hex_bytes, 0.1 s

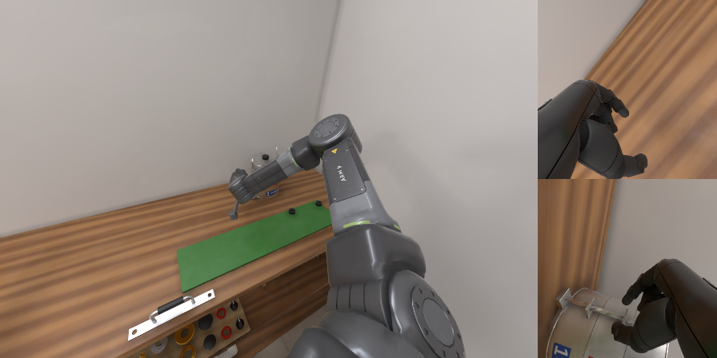R -66 448 646, 47 50 73, -84 -1 54, 15, tips 15 25 124, 15 67 125, 6 43 74, -10 40 66, -21 39 59. L -637 456 157, 0 100 0, 15 0 -99, 35, tips 15 -12 124, 15 -81 125, 6 -43 74, -10 -40 66, -21 -39 60. Base. Head -49 31. Camera 553, 3 54 84, 100 -5 0

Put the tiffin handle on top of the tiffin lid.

7F57FF82E800800800D57800800800800800800800800800800800800800800800800800800800800800A13800800800800800800800800800800800800800800800800800800800800
